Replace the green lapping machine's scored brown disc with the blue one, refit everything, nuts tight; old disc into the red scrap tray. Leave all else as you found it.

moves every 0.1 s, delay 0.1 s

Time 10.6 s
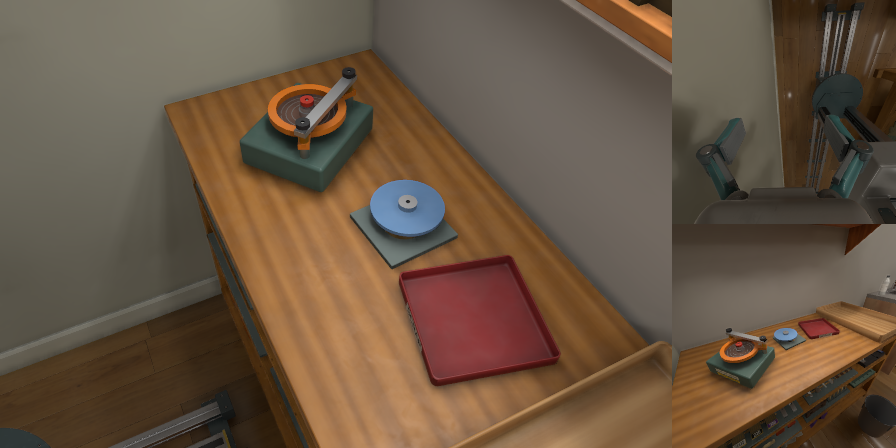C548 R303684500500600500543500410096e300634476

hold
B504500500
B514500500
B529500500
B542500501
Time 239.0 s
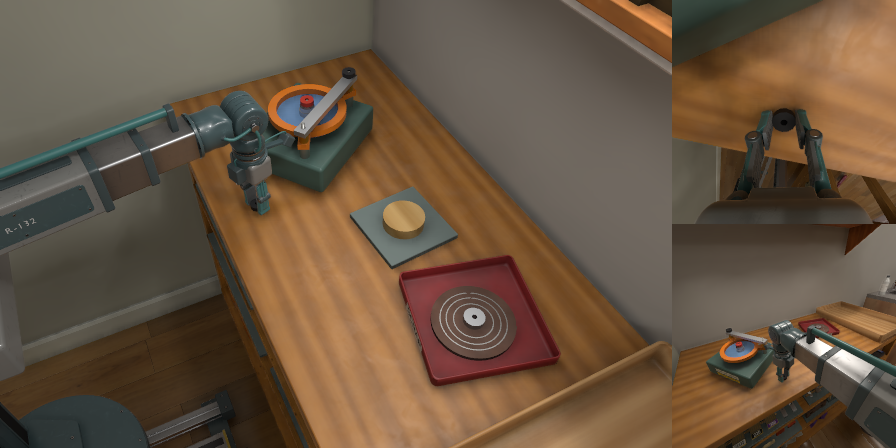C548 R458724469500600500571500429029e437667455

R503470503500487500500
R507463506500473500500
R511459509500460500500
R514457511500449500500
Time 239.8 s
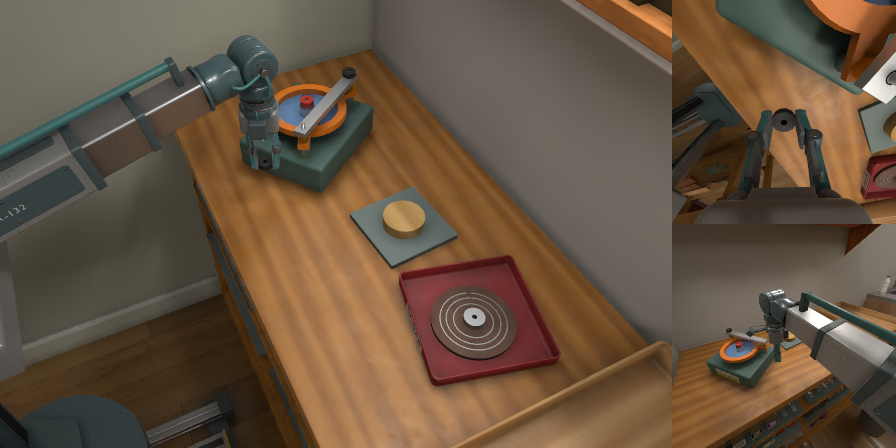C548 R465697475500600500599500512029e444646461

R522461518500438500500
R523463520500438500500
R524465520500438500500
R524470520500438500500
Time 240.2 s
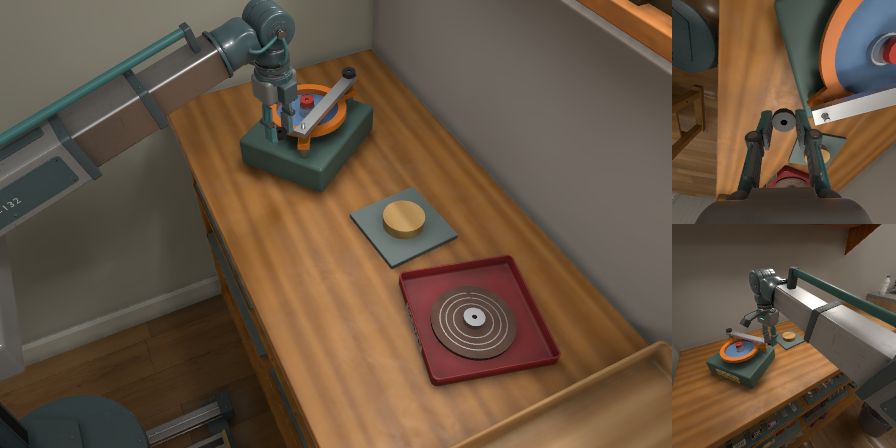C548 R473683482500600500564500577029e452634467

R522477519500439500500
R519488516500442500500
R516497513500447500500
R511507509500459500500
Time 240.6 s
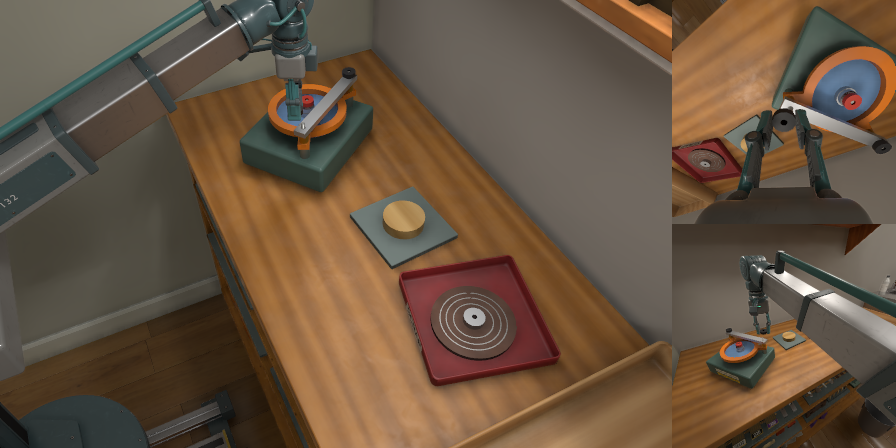C548 R481676488500600500496500600029e460626474

R506513506501472500500
R502514503501485500500
R501511501
R500507500
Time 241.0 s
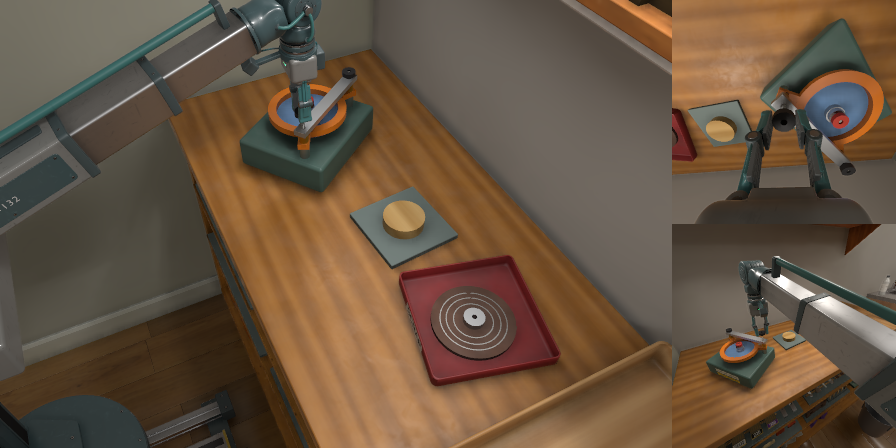C548 R483680490500600500463500593029e463629476

R500504500
R500502500
hold
hold
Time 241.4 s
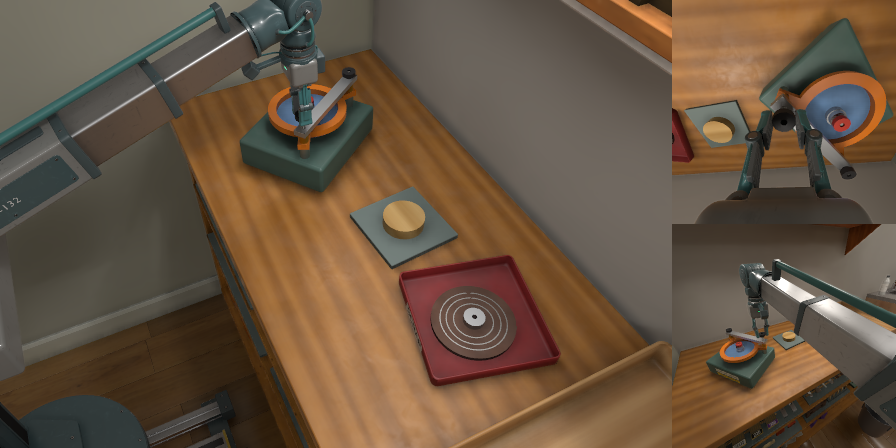C548 R483682490500600500463500593029e463630476

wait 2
R500501499
R500502499
R500504500
R500505500
R500506500
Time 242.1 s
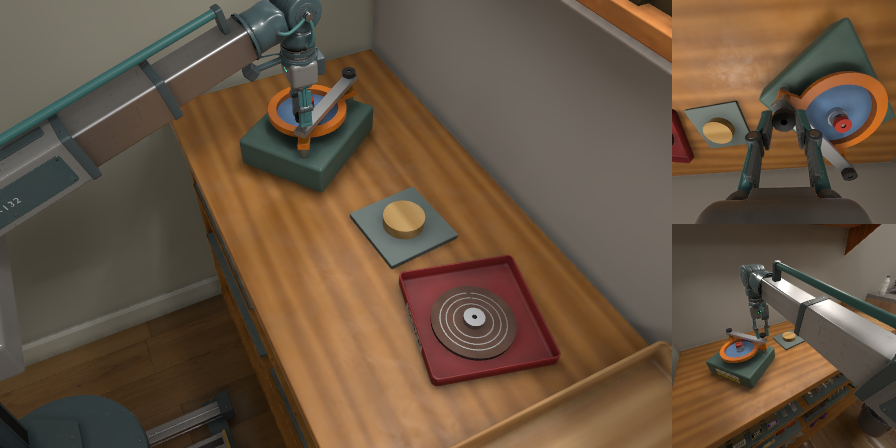C548 R483682490500600500463500593029e463631476

R500507500
R500507500
R500507500
R500505500
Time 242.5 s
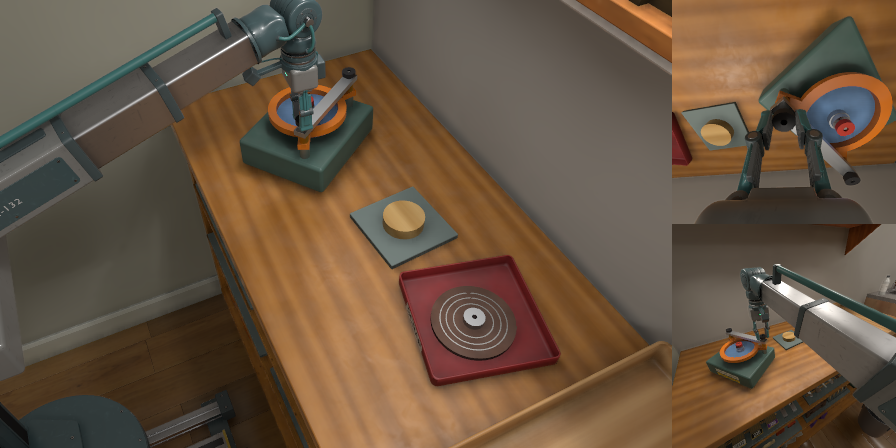C548 R483685490500600500463500593029e463633476

R500503500
R500501500
hold
hold
R500501500500525500500
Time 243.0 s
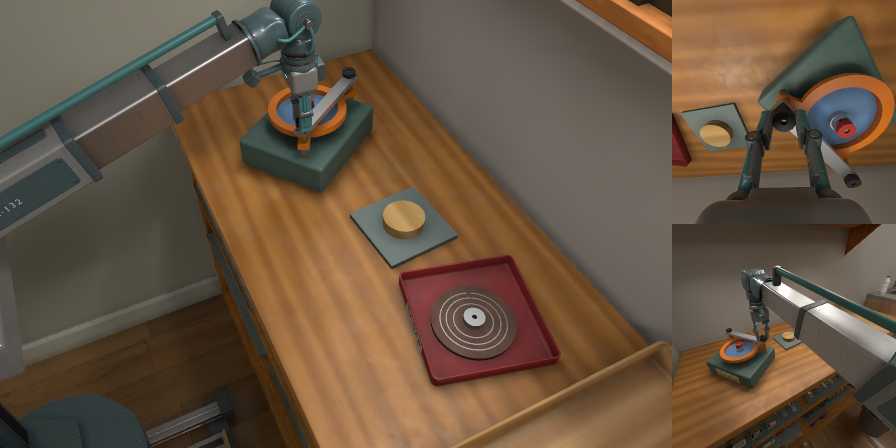C548 R483686490500600500463500593029e463634476

R500501500500550500500
R500501500500568500500
R500501500499572500500
R500501500500573500500
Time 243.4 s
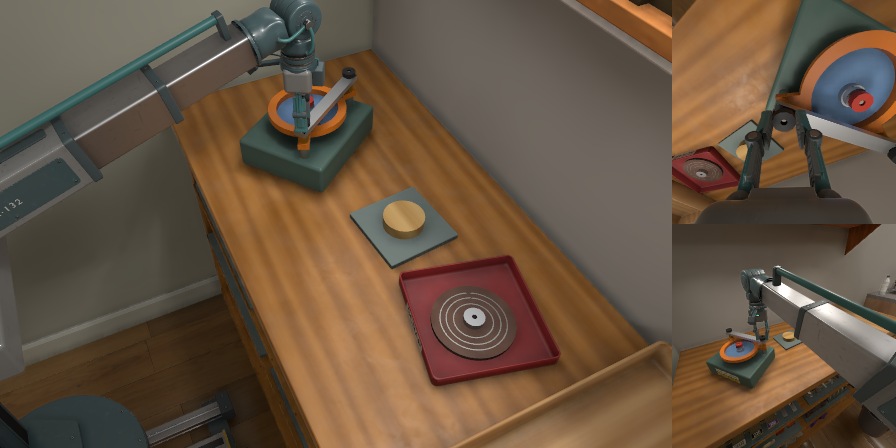C548 R483686490500600500520500598029e463634476

R500501500500574500500
R500501500500574500500
R500501500500573500500
R500501500500573501500
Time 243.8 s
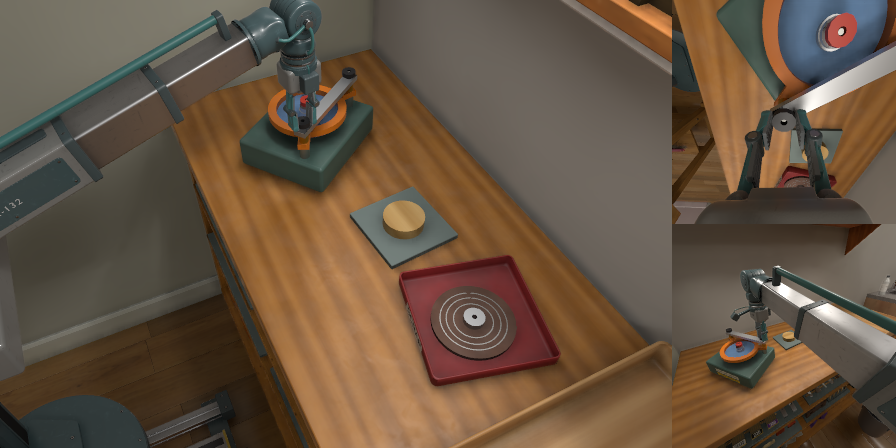C548 R483686490500600500594500535029e463634476

R500501500500573501500
R500501500500574501500
R500501500500574501500
R500501500500574500500
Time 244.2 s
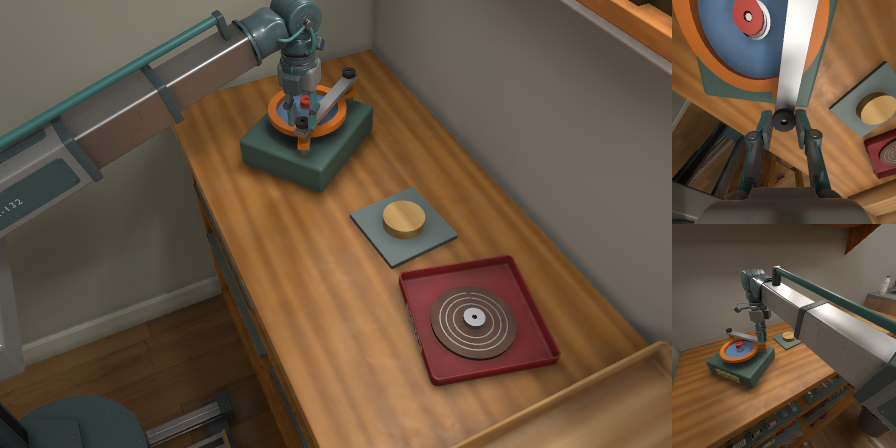C548 R483686490500600500586500448029e463634476

R500501500500573500500
R500501500500573500500
R500501500501573501500
R500501500501574500500
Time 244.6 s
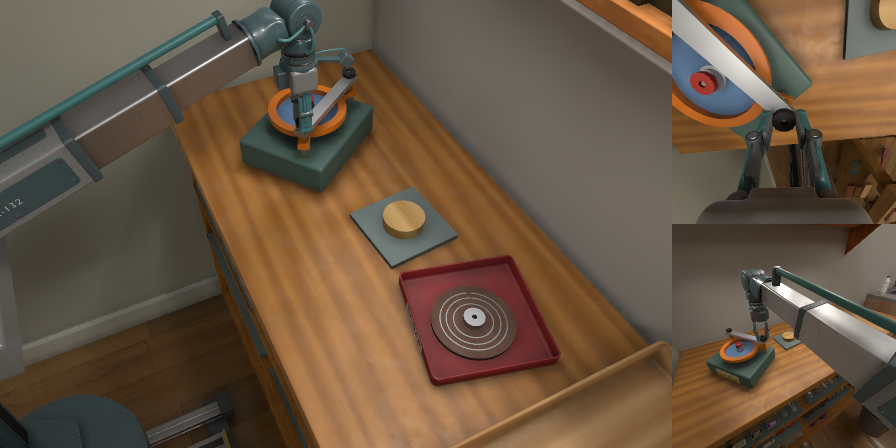C548 R483686490500600500524500403029e463634476

R500501500500574500500
R500501500501573500500
R500501500501573500500
R500501500500573500500
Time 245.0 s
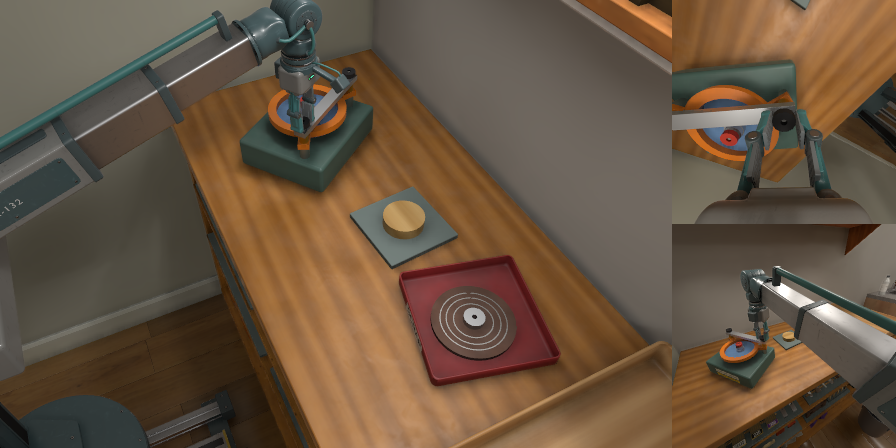C548 R483686490500600500439500421029e463634476

R500501500500574500500
R500501500500574500500
R500501500500574500500
R500501500500573500500
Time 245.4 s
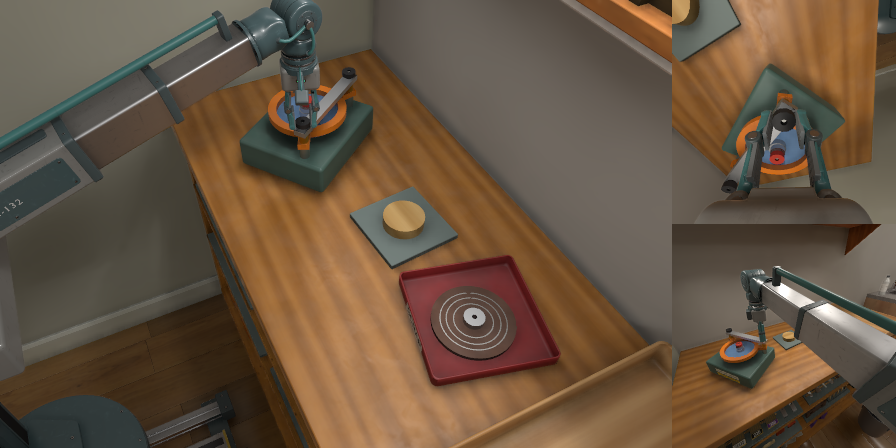C548 R483686490500600500400500498029e463634476

R500501500500570500500
R500501500500551500500
R500501500500529499510
R500501500500509499509
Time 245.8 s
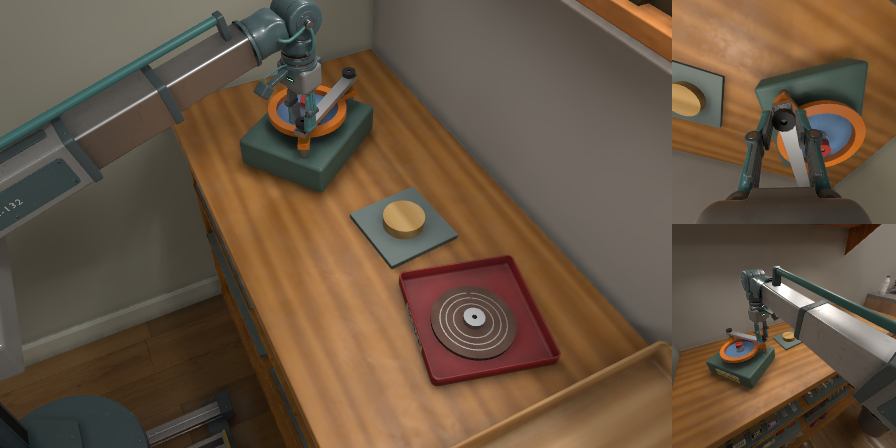C548 R483686490500600500426500567029e463634476

R500501500500495500500
R500500500500472500500
R500500500500449500500
R500500500500433500500
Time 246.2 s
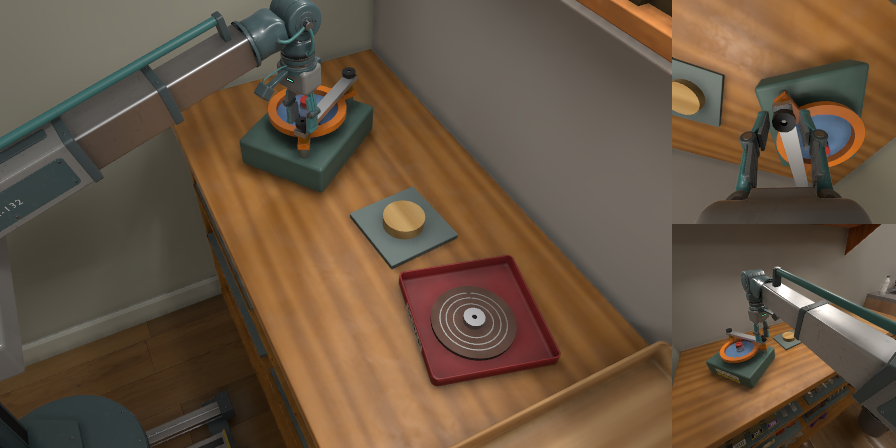C548 R483686490500600500412500548038e463635476

R500500500500428500500
R500500500500427500500
R500500500500427500500
R500500500500426500500
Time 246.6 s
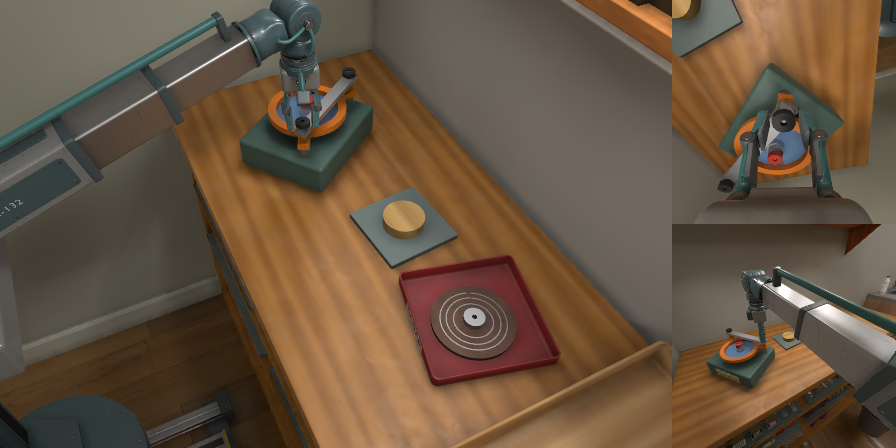C548 R483686490500600500404500473038e463635476

R500500500500426500500
R500500500500426500500
R500500500500427500500
R500500500500427500500
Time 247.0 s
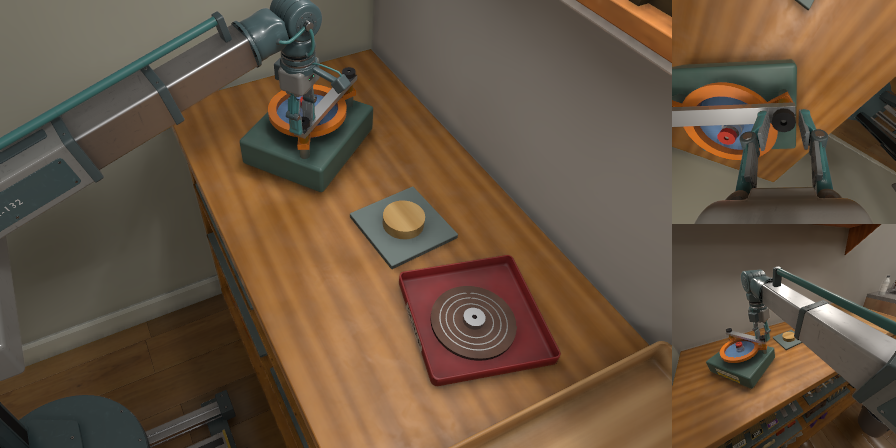C548 R483686490500600501462500408038e463635476

R500500500500427500500
R500500500500427500500
R500500500500427500500
R500500500500426500500
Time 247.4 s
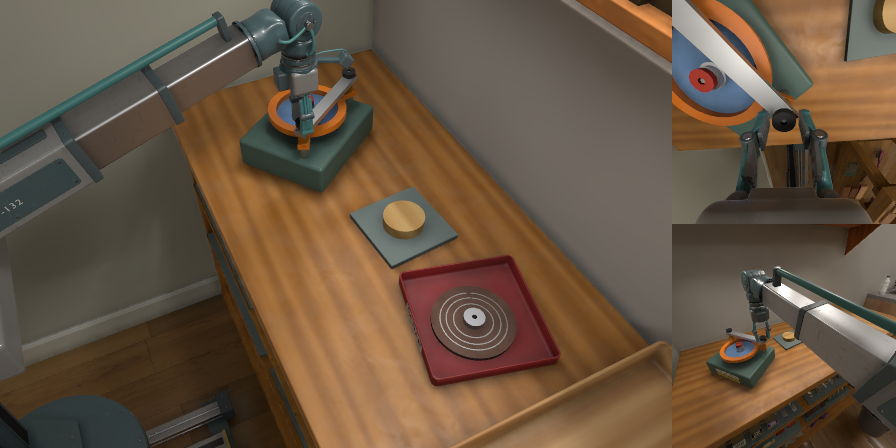C548 R483686490500600500558501418038e463635476

R500500500500426500500
R500500500500426500500
R500500500500427500500
R500500500500427500500
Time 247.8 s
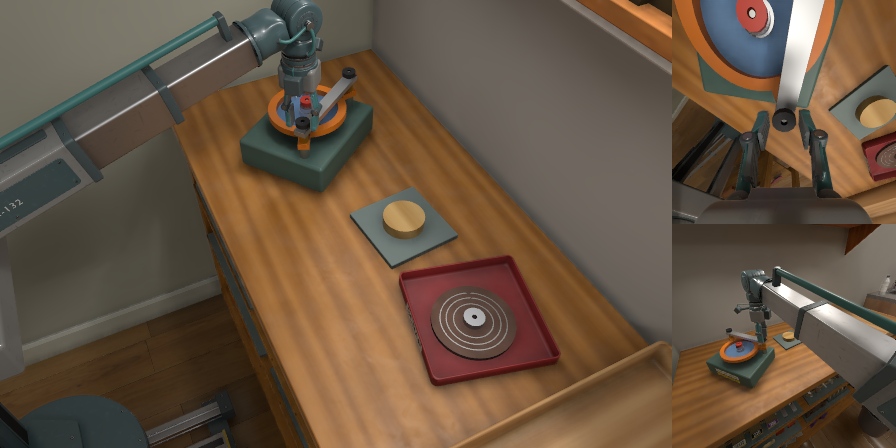C548 R483686490499600500599501484038e463635476

R500500500500427499500
R500500500500426500500
R500500500500426500500
R500500500500427500500
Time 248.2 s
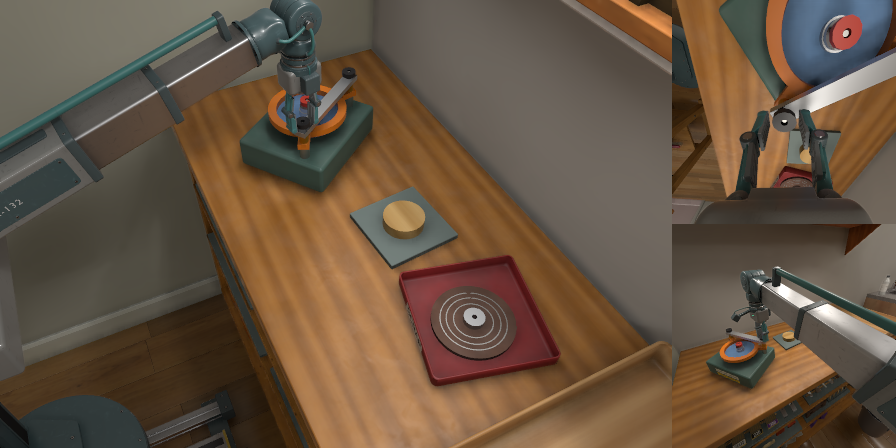C548 R483686490500600499566501575038e463635476

R500500500500427500500
R500500500500427500500
R500500500500431500462
R500500500500451500500
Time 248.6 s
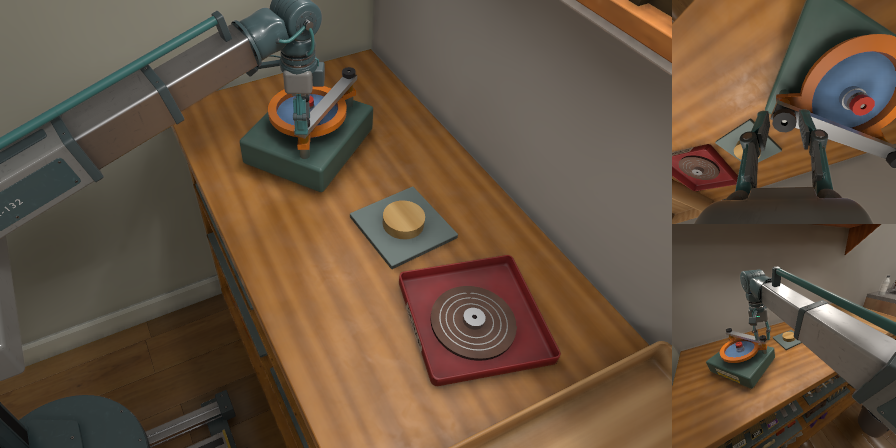C548 R483686490500600499494501600038e463635476

hold
hold
hold
hold
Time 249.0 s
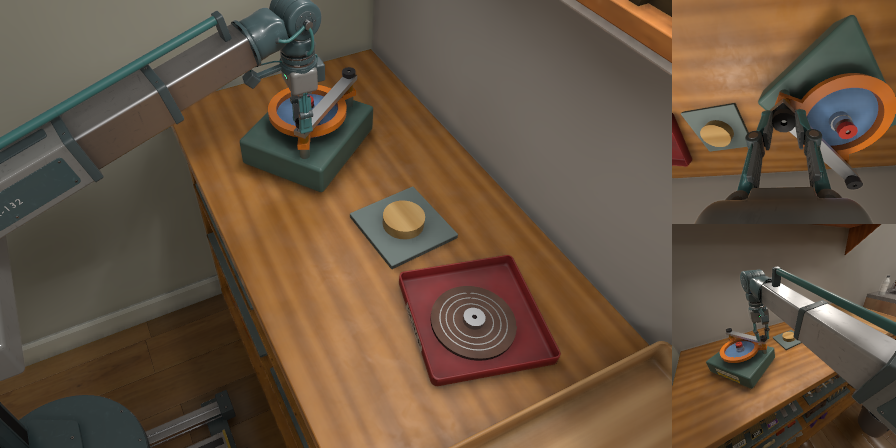C548 R483686490500600500463500593028e463635476

R500500500500500500500
hold
hold
hold
R500500500500525500500
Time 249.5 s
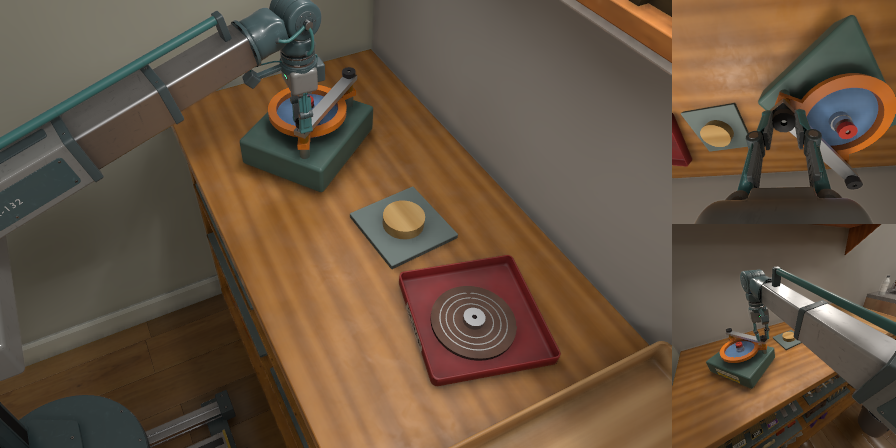C548 R483686490500600500463500593027e463635476

R500500500500550500500
R500500500500568500500
R500500500500572500500
R500500500500573500500
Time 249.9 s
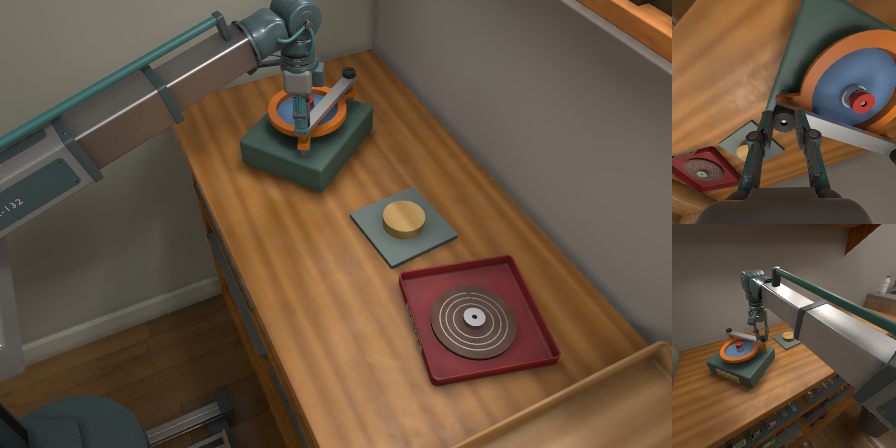C548 R483686490500600499520501598027e463635476

R500500500500573500500
R500500500500573500500
R500500500500573500500
R500500499500574500500
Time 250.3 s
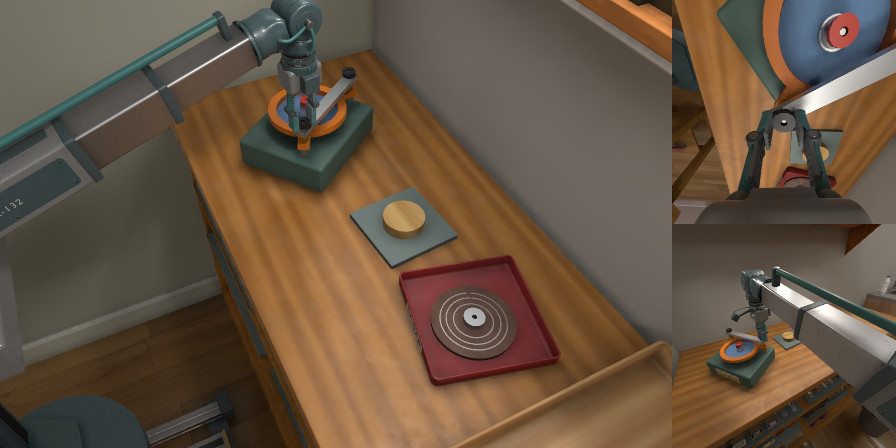C548 R483686490500600500589501546027e463635476

R500500499500574499500
R500500499500574500500
R500500500500573500500
R500500500500573500500
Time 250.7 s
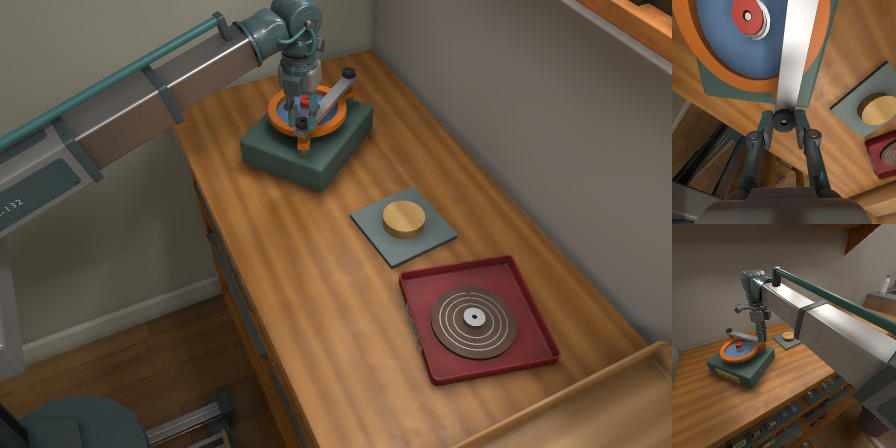C548 R483686490500600500591500458027e463635476

R500500500500573500500
R500500500500574500500
R500500500500574500500
R500500500500574500500
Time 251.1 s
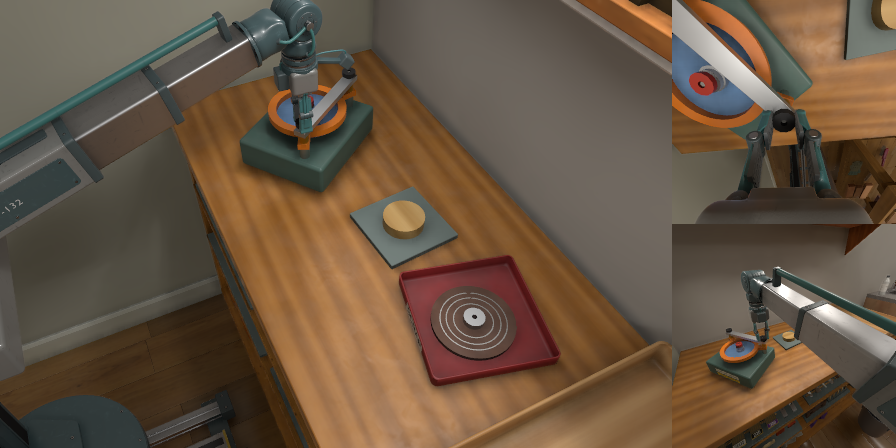C548 R483686490500600500524500403027e463635476

R500500500500573500500
R500500500500573500500
R500500500500573500500
R500500500500574500500
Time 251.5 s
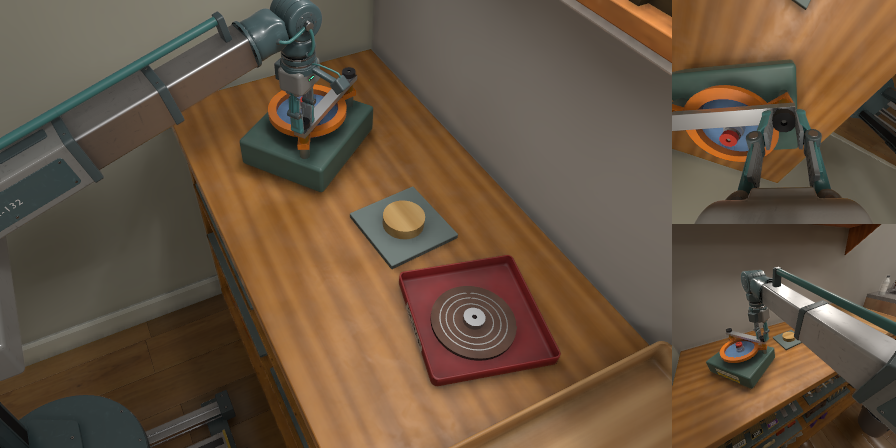C548 R483686490500600500439500421027e463635476

R500500500500574500500
R500500500500574500500
R500500500500573500500
R500500500500573500500
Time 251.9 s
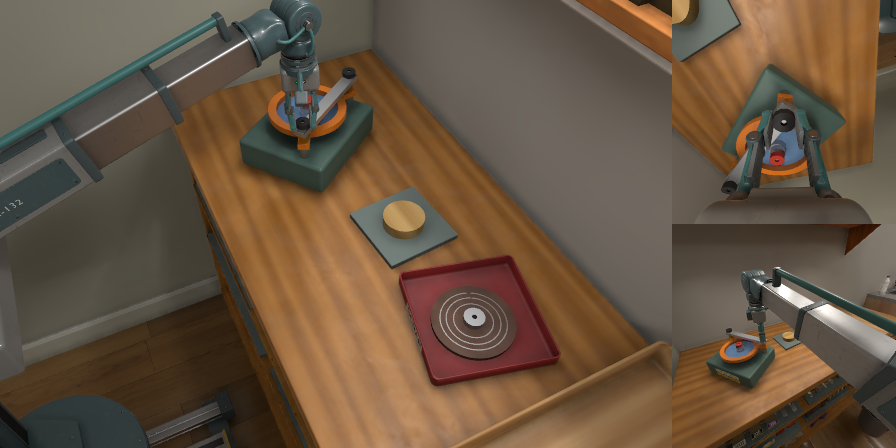C548 R483686490500600500400500498027e463635476

R500500500500570500500
R500500500500551500500
R500500500500529500511
R500500500500509500500
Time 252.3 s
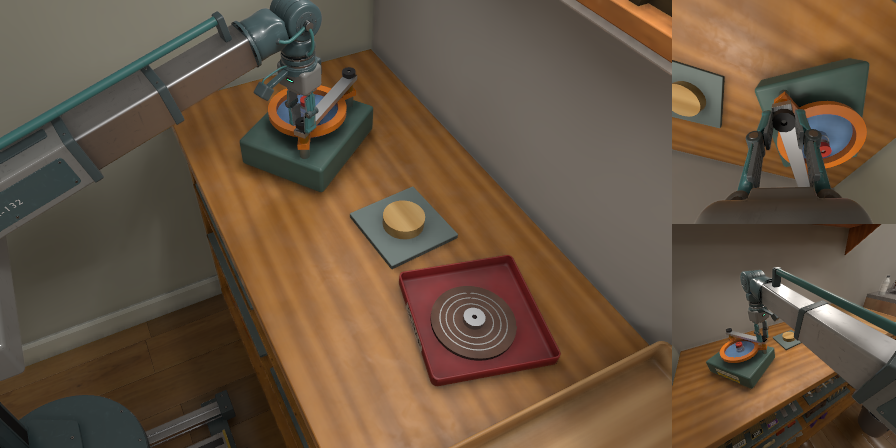C548 R483686490500600500426500567027e463635476

R500500500500495500500
R500500500500472500500
R500500500500449500500
R500500500500433500500
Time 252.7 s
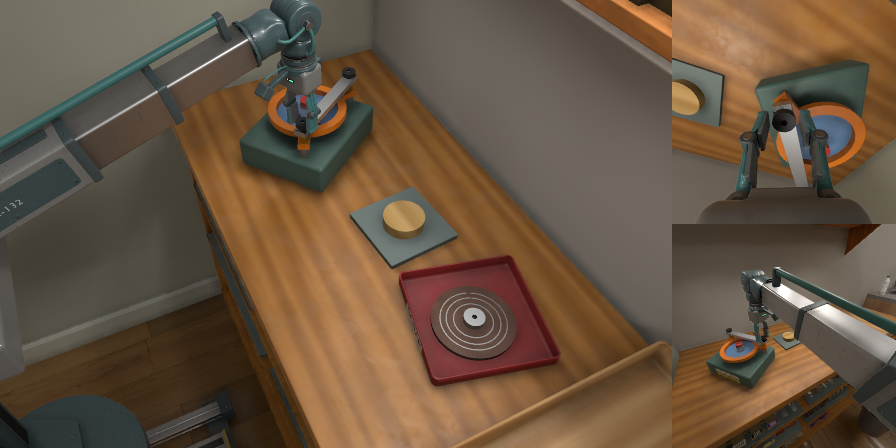C548 R483686490500600500417500556038e463635476

R500500500500428500500
R500500500500427500500
R500500500500427500500
R500500500500427500500
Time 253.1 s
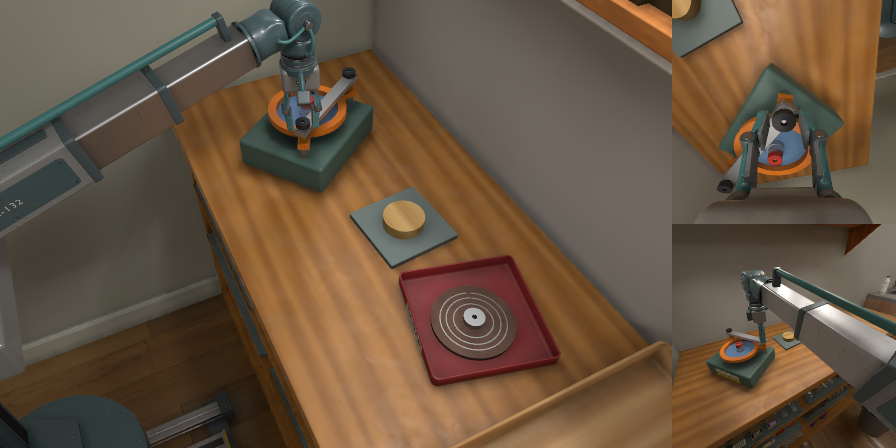C548 R483686490500600500404500473038e463635476

R500500500500426500500
R500500500500426500500
R500500500500426500500
R500500500500427500500
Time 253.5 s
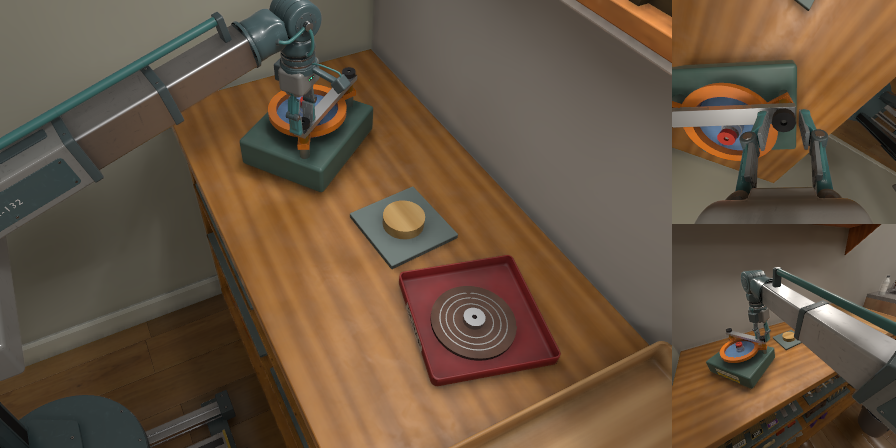C548 R483686490500600500462500408038e463635476

R500500500500427500500
R500500500500427500500
R500500500499427500500
R500500500499427500500
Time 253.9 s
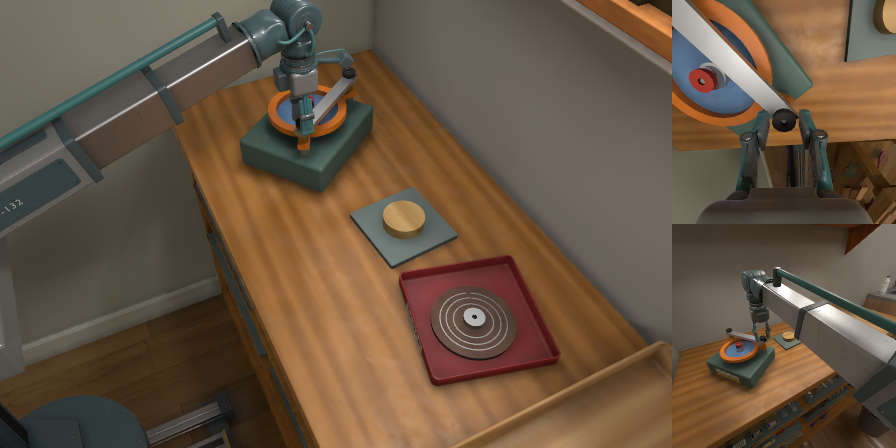C548 R483686490500600500558500418038e463635476

R500500500500426500500
R500500500500426500500
R500500500500426500500
R500500500500427500500
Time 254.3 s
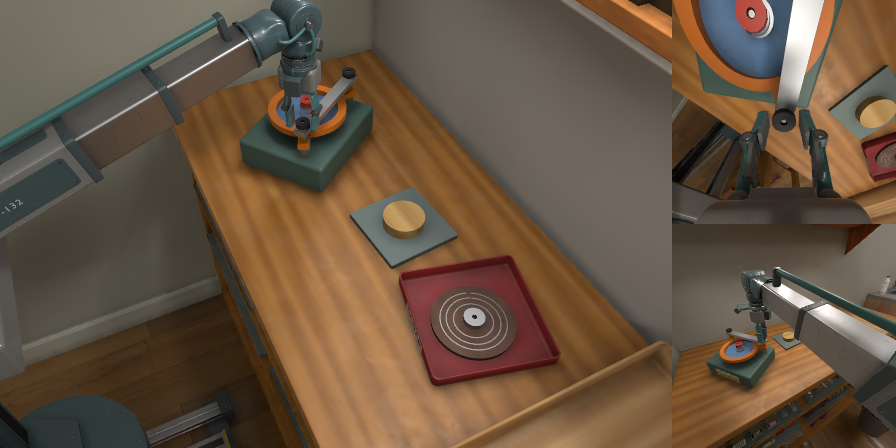C548 R483686490500600500600500495038e463635476

R500500500500427500500
R500500500500427500500
R500500500500427500500
R500500500500426500500
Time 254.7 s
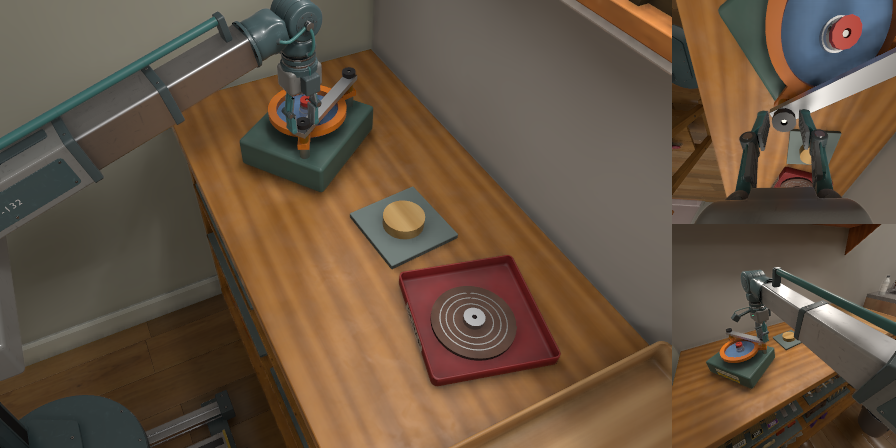C548 R483686490500600500575500567038e463635476

R500500500500426500500
R500500500500426500500
R500500500500431500462
R500500500500452500500
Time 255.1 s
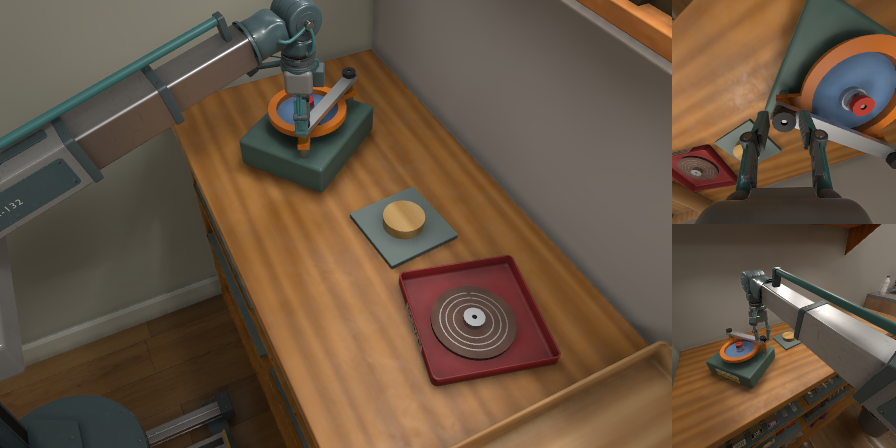C548 R483686490500600500494500600038e463635476

R500500500500476500500
hold
hold
hold
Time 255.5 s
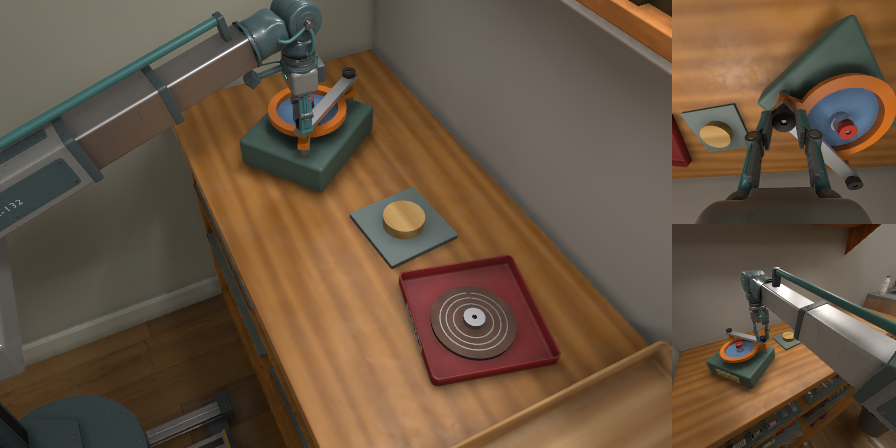C548 R483686490500600500463500593029e463635476

R500500500500500500500
hold
hold
R500500500500523500500
R500500500500546500500
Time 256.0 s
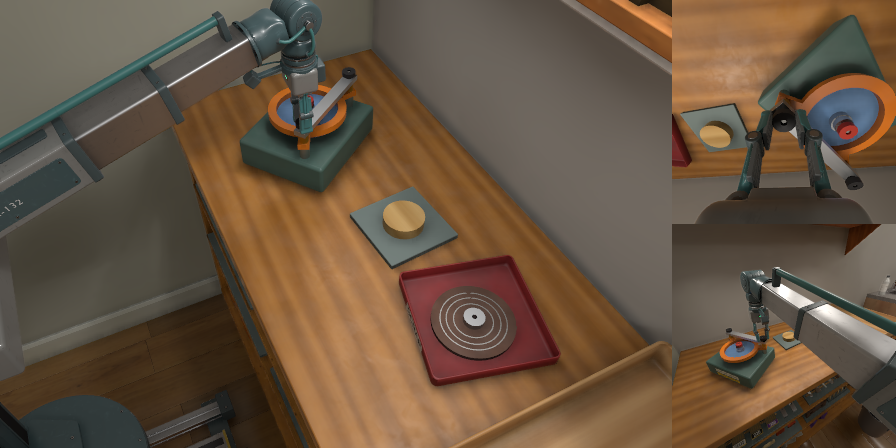C548 R483686490500600500464500593029e463635476

R500500500500563500500
R500500500500566500500
R500500500500567500500
R500500500500568500500
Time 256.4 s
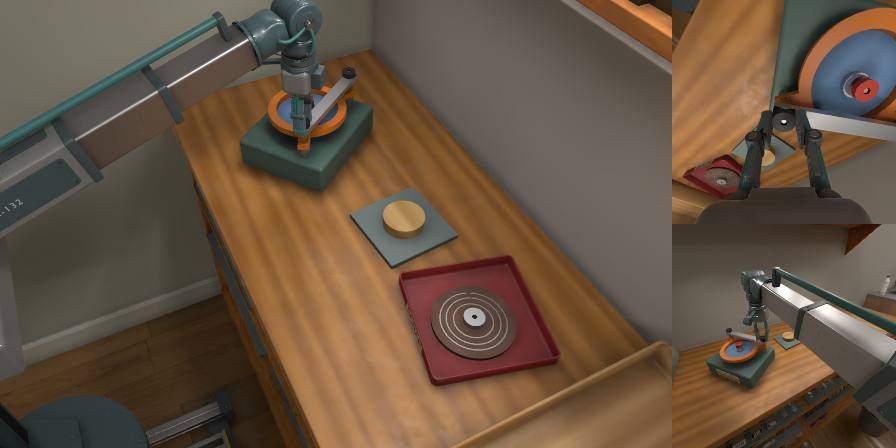C548 R483686490500600500536500593029e463635476

R500500500500568500500
R500500500500568500500
R500500500500568500500
R500500500500568500500
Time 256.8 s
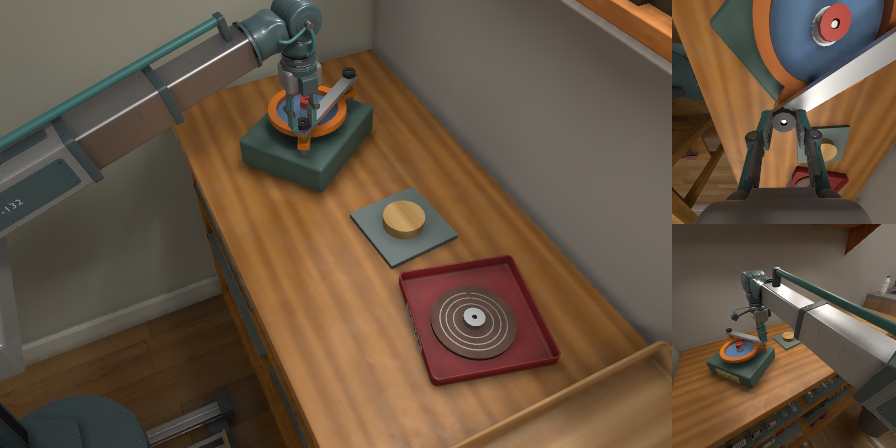C548 R483686490500600500593500537029e463635476

R500500500500568500500
R500500500500568500500
R500500500500568500500
R500500500500568500500
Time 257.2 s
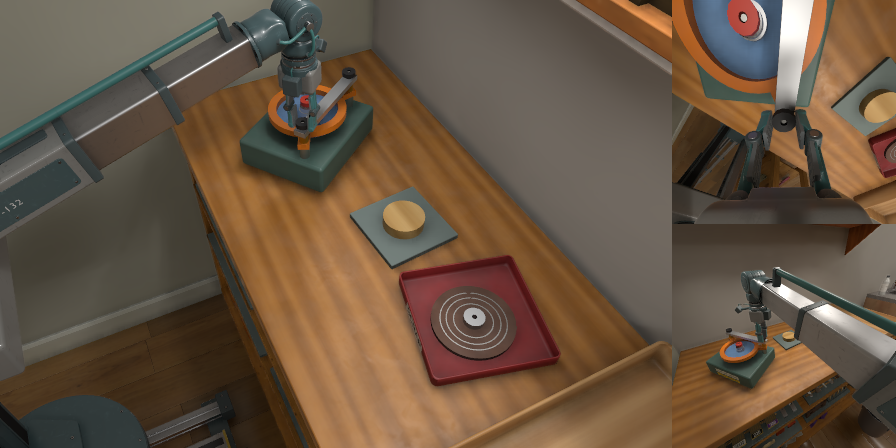C548 R483687490500600500590500456029e463635476

R500500500500568500500
R500500500500568500500
R500500500500568500500
R500500500500568500500
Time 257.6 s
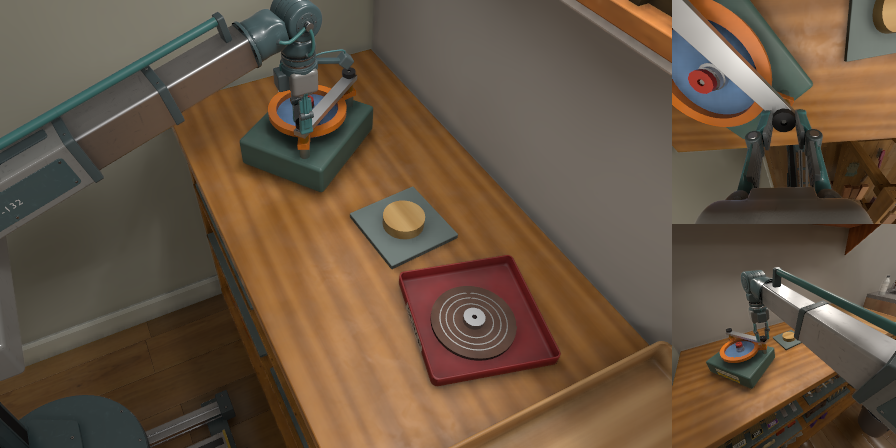C548 R483687490500600500518500402029e463635476

R500500500500568500500
R500500500500568500500
R500500500500568500500
R500500500500566500500
